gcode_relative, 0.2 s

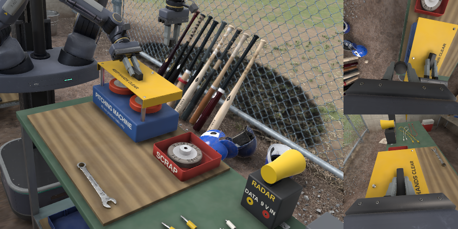R 534 195 209, 81 5 -58, 6 -100 0, 20. L 538 339 318, 0 0 -100, 13 -99 0, 32. Base. Camera 1578 -410 736, -69 53 -50, 55 83 11

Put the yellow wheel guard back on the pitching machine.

T1 G91 G1 X0.0 Y0.7 Z-1.9 A0.0 B0.0 C0.0 S1.3
T2 G91 G1 X0.0 Y0.0 Z0.0 A0.0 B0.0 C0.0 S0.0
